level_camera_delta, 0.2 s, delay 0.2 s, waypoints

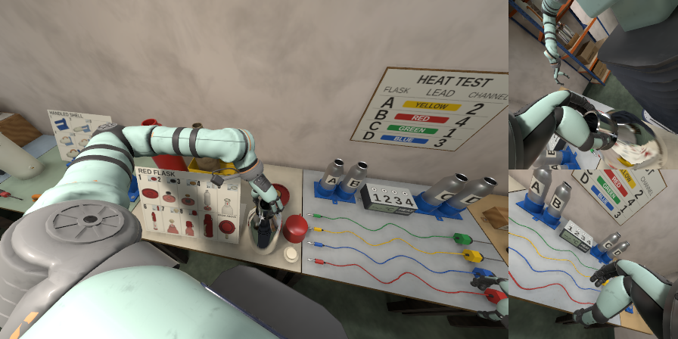R 538 520 37, 0 100 0, 55 0 84, 54, tips 13 6 104, 17 73 105, 3 73 105. L 24 434 238, 0 100 0, -82 0 57, 35, tips 13 -15 105, 18 -62 105, 3 -64 105. Base. Head 27 47. Camera 743, -1 75 66, 100 2 0

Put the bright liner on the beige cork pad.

R500500500500500499501t500500500i501500500m500499500 L501472549500500500485t502470491i499520494m501513496 B500500500
